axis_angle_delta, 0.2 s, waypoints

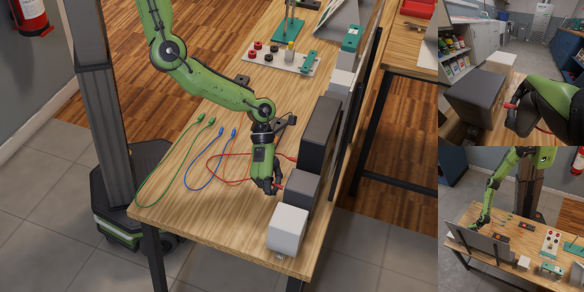R 336 -642 38, 36 -22 -90, -62 -79 -5, 0, tips 17 35 106, 19 55 106, 7 44 64, -10 42 57. Base. Camera -10 -1417 1042, 16 69 -71, 97 -23 0

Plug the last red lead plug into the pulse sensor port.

position: 0.5 -0.3 0.0; rotation: 0.89 -0.46 0.00 0.5; gripper: 0.1; thumb: 0.3 1.7 -0.9; index: 0.4 -1.6 -1.1; middle: 0.0 0.1 -0.1; ring: 0.0 0.1 -0.1
base: 0.0 0.0 0.0
